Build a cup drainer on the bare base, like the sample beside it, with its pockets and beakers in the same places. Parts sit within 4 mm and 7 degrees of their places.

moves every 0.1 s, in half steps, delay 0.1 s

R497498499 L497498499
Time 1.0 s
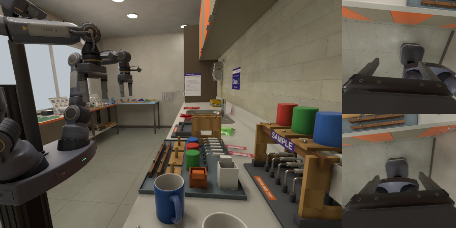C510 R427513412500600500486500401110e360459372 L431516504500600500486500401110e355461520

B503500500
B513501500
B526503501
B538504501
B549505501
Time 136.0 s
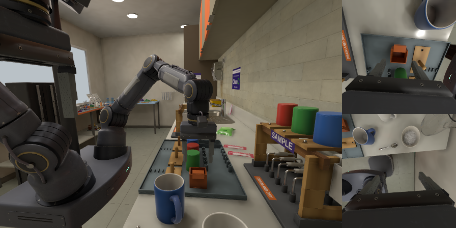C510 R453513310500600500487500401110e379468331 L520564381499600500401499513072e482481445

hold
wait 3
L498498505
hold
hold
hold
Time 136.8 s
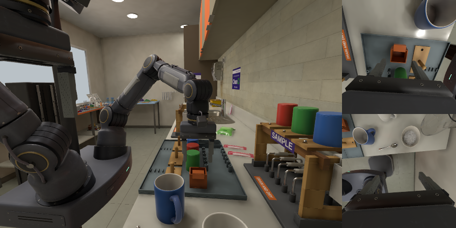C510 R453513310500600500487500401110e379468331 L519564382499600500401499513072e482481446

L498514501500500500497
L498532501500500500496e515514499
L499548503
L501552502499500498497
L501548502
L498538501
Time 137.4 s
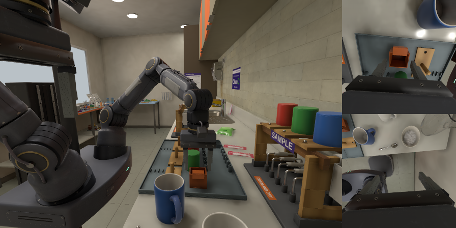C510 R453513310500600500487500401110e379468331 L520574382500600500401500513065e485485444

L498522501
L498508501
hold
L499498503500500500497
L499498503500500500496
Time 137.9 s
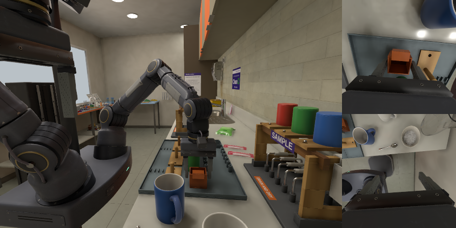C510 R453513310500600500487500401110e379468331 L520579382500600500401500513065e486486444

hold
L498498501500500500497
hold
L497498503500502500497
hold
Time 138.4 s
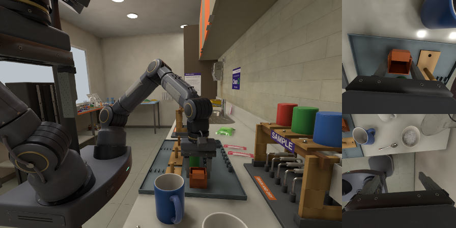C510 R453513310500600500487500401110e379468331 L520579381500600501401500513056e486486443

L499498503498500501500
L498498501498498501497
hold
L499498503500500500500
hold
L499500503500500500497
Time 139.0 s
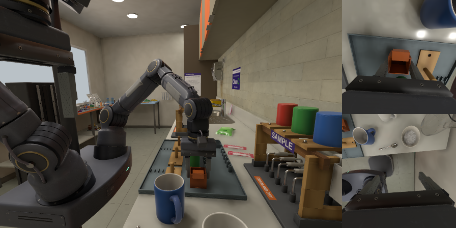C510 R453513310500600500487500401110e379468331 L520578382499600500401499513053e486486444

L498500501500500500496
L498500501500500500508
L498496501
L497478503500500500508
L499452503
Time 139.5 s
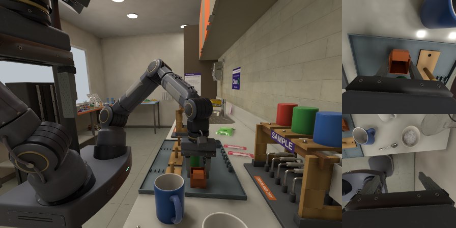C510 R453513310500600500487500401110e379468331 L520577382499600500401499513051e486485444

L499426503
L499412503
L499420503
L498438501
L498466501
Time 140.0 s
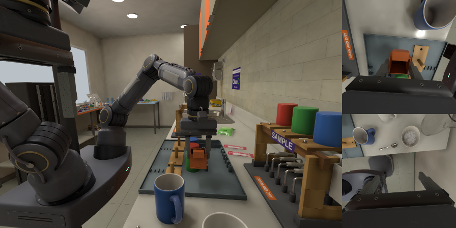C510 R453513310500600500487500401110e379468331 L520560382499600500401499513051e482480446

hold
L499498503
hold
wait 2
B500504500
B500514500
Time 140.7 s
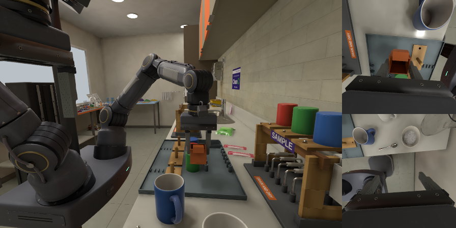C510 R453513310500600500487500401110e379468331 L520557381499600500401499513050e481479447

L498498505 B500528500
B500543500
B500554500
B500561500
B500563500
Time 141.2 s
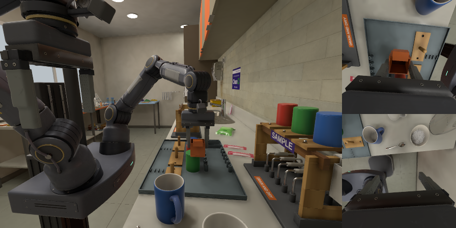C510 R455513326500600500487500401110e381468346 L522557398499600500401499513050e483479463

B500560500
B500554500
B500542501
B500529501
B500515500
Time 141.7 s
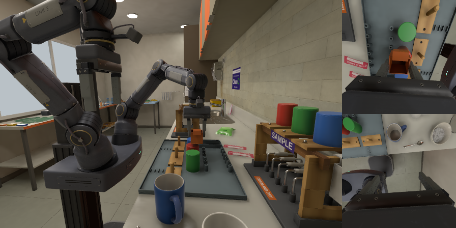C510 R460513357500600500487500401110e386468378 L526557429499600500401499513050e487479494

hold
hold
hold
hold
hold
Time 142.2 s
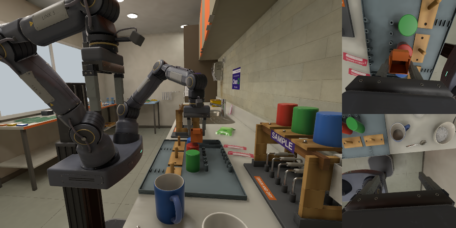C510 R460513358500600500487500401110e386468379 L526557430499600500401499513050e487479495

hold
hold
L500486528
L501472559
L501458587
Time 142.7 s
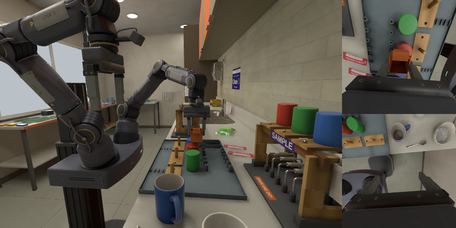C510 R460513358500600500487500401110e386468379 L527555433500600500401499513050e486477500

L502452602
L504450606
L503450608
L503450608
L503448608
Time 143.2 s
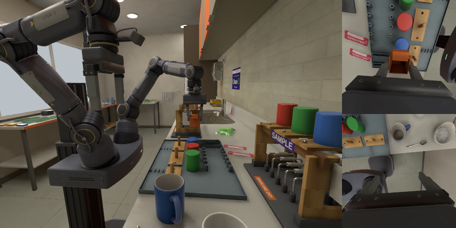C510 R460513358500600500487500401110e386468379 L528543459500600500401500513050e476469519

L503450608
L503448610
L504450606
L504452607
L503462610
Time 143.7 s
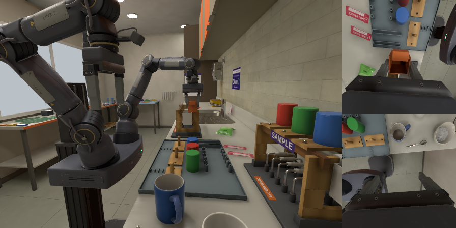C510 R460513358500600500487500401110e386468379 L529532484499600500401499513050e466466529

L503472616
L503482616
L503490616
L502494619
L503494616
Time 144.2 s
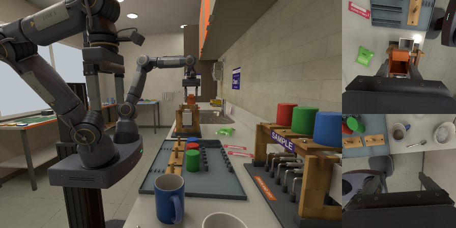C510 R460513358500600500487500401110e386468379 L531525517499600500401499513050e456464538

L504494618
L503496616
L502496617
L502496617
L504494618
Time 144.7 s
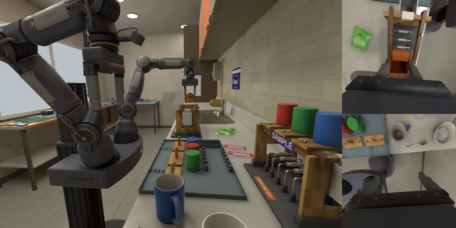C510 R460513358500600500487500401110e386468379 L533524547499600500401499513050e455466542

L505496616
L504496618
L502496619
L503496616
L503506608
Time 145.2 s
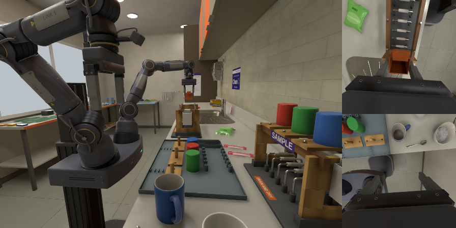C510 R460513359500600500487500401110e386468379 L535523578499600500401499513050e464473549

L501544575
L500582534
L499590509
L498576501
L497542499
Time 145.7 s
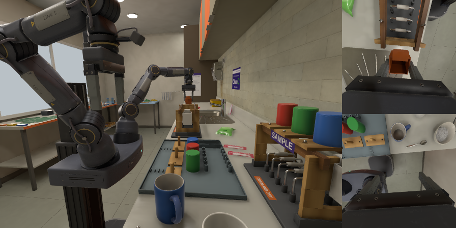C510 R460513359500600500487500401110e386468379 L535537591499600500401499513050e467478554

L497514497
hold
hold
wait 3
L499496496
hold
